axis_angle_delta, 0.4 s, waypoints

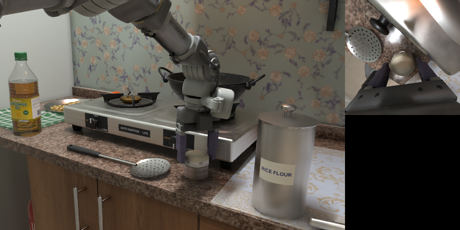R 682 38 896, 0 1 -100, 78 -62 0, 72. Camera 16 -292 1201, 83 50 -26, 52 -85 2

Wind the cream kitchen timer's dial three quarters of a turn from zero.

position: -0.6 0.0 4.7; rotation: -0.06 -1.00 0.00 2.8; gripper: 7.2
